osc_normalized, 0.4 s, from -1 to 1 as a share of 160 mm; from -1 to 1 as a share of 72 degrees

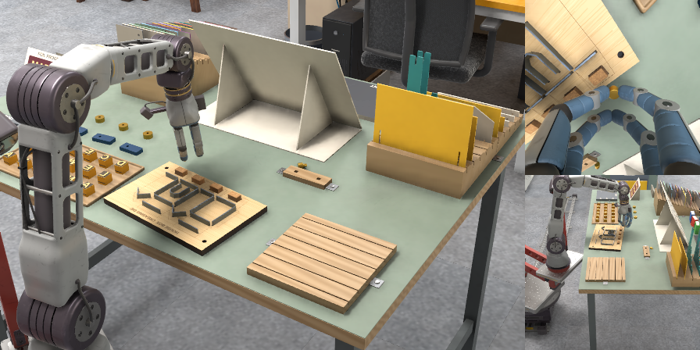R 708 253 900, 11 1 -99, 28 96 4, 9, tips 18 -10 146, 18 15 145, -18 4 146, -18 -7 146. Base. Camera 124 -1143 1758, 41 74 -53, 87 -50 -3

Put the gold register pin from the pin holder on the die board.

[-0.181, 0.139, -0.062, 0.005, -0.009, 0.122, 1.00, 0.000, -0.012, 0.008, 0.000, 0.028, 0.013, 0.000, 0.024, 0.018, 0.000, -0.017, 0.013, 0.000, 0.000, 0.000]
